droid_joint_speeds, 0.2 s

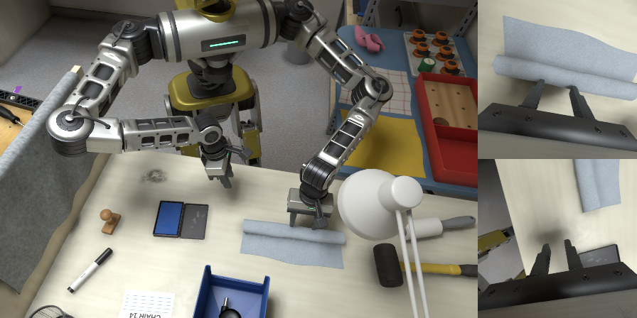R joints 87 35 -107 127 -111 64 -149, 326 -51 841, 10 22 -97, 91 -42 0, 28. L joints 69 30 -86 86 -111 77 -148, 493 117 787, 10 -5 -99, -43 -90 0, 50. Torso joints 381. Base. Camera 845 -198 1632, -58 20 -79, 30 95 2

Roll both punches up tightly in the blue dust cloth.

[0.00, -0.01, 0.00, 0.00, 0.00, 0.00, 0.01, 0.74, -0.03, -0.09, -0.01, -0.19, -0.01, -0.06, -0.08, 0.55, 0.000, 0.000, 0.000, 0.00]
